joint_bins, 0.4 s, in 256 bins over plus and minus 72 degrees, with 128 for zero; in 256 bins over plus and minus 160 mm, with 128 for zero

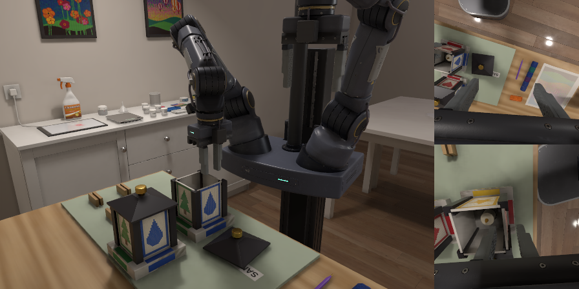R joints -14 43 24 87 -35 69 -27, 469 -9 154, 0 0 -100, -98 20 0, 31. L joints -12 19 1 61 -21 104 9, 470 244 391, -1 0 -100, -1 100 0, 87. Torso joints 504. Base. Camera 1089 487 479, -75 -58 -31, -60 80 -1

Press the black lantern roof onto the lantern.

138 105 127 148 136 126 134 161 128 135 127 148 129 102 139 111 128 128 128 128
